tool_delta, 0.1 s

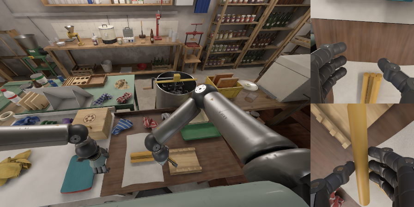R 53 723 221, 13 96 25, -54 28 -80, 18, tips 0 -19 144, 23 17 146, 0 17 146, -23 16 146. L -292 682 166, 0 100 0, -10 0 99, 49, tips 0 34 145, 23 -33 147, 0 -33 147, -23 -33 147. Base. Camera 816, 0 73 69, 100 0 0

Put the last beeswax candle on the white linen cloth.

R478515495504495485485t500510497i500496498m500494498r500494498 L500500500500500500501t500500500i500500500m500500500r500500500 B500500500
